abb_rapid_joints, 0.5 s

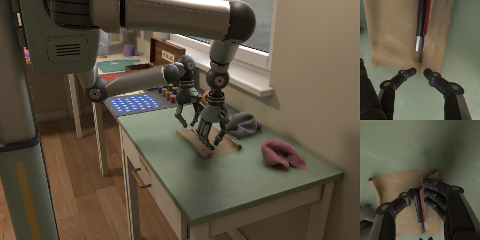R joints 84 20 -114 89 -64 -3 -20, 495 -94 801, -5 1 -100, -100 2 5, 13, tips 0 -16 145, 23 15 146, 0 15 147, -23 15 146. L joints 11 -2 -21 98 33 -108 -9, 495 98 799, -1 -14 -99, -100 -3 1, 14, tips 0 16 145, 23 -103 129, 0 -15 147, -23 -102 130. Torso joints 773. Base. Camera -33 -996 1327, 38 84 -39, 91 -41 -1
T_ROB_R: MoveAbsJ [83.6,20.1,-113.6,89.4,-64.4,-3.1,-19.5], vmax, fine, tool0;
T_ROB_R: g_MoveTo 13.5;
T_ROB_R: Set_thumb [0.0,-16.4,144.8];
T_ROB_R: Set_index [23.0,14.9,146.4];
T_ROB_R: Set_middle [0.0,14.8,146.7];
T_ROB_R: Set_ring [-23.0,14.6,146.5];
T_ROB_L: MoveAbsJ [10.5,-1.6,-21.0,97.6,33.1,-108.1,-8.7], vmax, fine, tool0;
T_ROB_L: g_MoveTo 13.5;
T_ROB_L: Set_thumb [0.0,16.4,144.9];
T_ROB_L: Set_index [23.0,-103.0,128.8];
T_ROB_L: Set_middle [0.0,-14.9,146.6];
T_ROB_L: Set_ring [-23.0,-101.9,129.5];
Set_torso [773.1];
Set_base [0.0,0.0,0.0];

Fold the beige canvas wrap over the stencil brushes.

T_ROB_R: MoveAbsJ [83.6,20.5,-113.6,90.1,-63.9,-4.3,-19.3], vmax, fine, tool0;
T_ROB_R: g_MoveTo 26.1;
T_ROB_R: Set_thumb [0.0,-22.5,144.8];
T_ROB_R: Set_index [23.0,20.9,146.4];
T_ROB_R: Set_middle [0.0,20.9,146.7];
T_ROB_R: Set_ring [-23.0,20.7,146.4];
T_ROB_L: MoveAbsJ [10.9,-1.7,-20.8,97.2,33.0,-108.0,-8.7], vmax, fine, tool0;
T_ROB_L: g_MoveTo 25.6;
T_ROB_L: Set_thumb [0.0,22.5,144.9];
T_ROB_L: Set_index [23.0,-102.1,129.2];
T_ROB_L: Set_middle [0.0,-20.9,146.6];
T_ROB_L: Set_ring [-23.0,-103.2,128.4];
